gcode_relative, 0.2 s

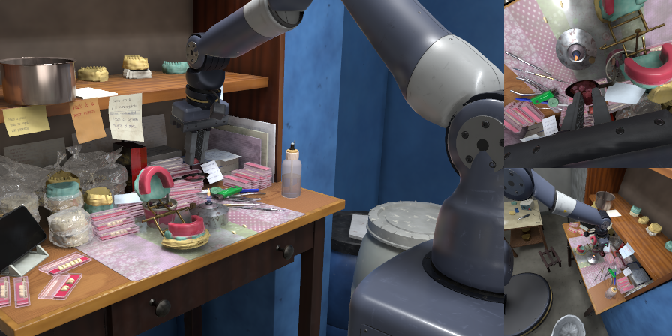R 703 -67 134, 22 -2 -98, 7 100 -1, 15. Camera -178 684 444, 66 -70 -28, -72 -69 1

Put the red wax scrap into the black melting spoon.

G91 G1 X2.5 Y3.2 Z-1.2 A0.2 B-0.1 C0.4 S11.5
